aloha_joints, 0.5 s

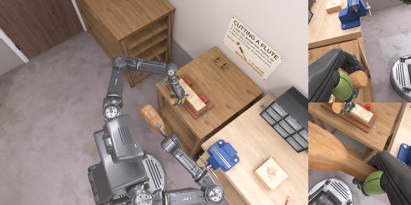R joints 82 19 -76 134 72 -93 102, 267 41 1037, -38 15 -91, 90 28 -32, 0, tips 13 50 118, 20 40 121, 5 35 117, -11 44 118, -27 46 108. L joints 86 68 -89 100 120 -69 -29, 412 258 1001, -34 -8 -94, -48 87 10, 28, tips -10 -24 119, 22 -64 124, 5 -70 125, -11 -75 122, -27 -70 110. Torso joints 458. Base. Camera 107 -254 2278, 14 39 -91, 93 -37 -2
[1.495, 1.187, -1.555, 1.738, 2.086, -1.196, -0.502, 0.29, -0.010, -0.024, 0.119, 0.022, -0.064, 0.124, 0.005, -0.070, 0.125, -0.011, -0.075, 0.122, -0.027, -0.070, 0.110, 1.426, 0.325, -1.327, 2.334, 1.254, -1.629, 1.772, 0.00, 0.013, 0.050, 0.118, 0.020, 0.040, 0.121, 0.005, 0.035, 0.117, -0.011, 0.044, 0.118, -0.027, 0.046, 0.108, 0.458, 0.000, 0.000, 0.000]

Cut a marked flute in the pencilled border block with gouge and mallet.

[1.505, 0.949, -1.562, 1.737, 1.881, -1.034, -0.322, 0.13, 0.002, -0.057, 0.110, 0.020, -0.051, 0.119, 0.005, -0.060, 0.121, -0.012, -0.069, 0.121, -0.025, -0.067, 0.109, 1.418, 0.340, -1.318, 2.342, 1.249, -1.613, 1.769, 0.00, 0.022, 0.079, 0.101, 0.017, 0.015, 0.103, 0.005, 0.035, 0.118, -0.011, 0.043, 0.119, -0.026, 0.046, 0.108, 0.459, 0.000, 0.000, 0.000]
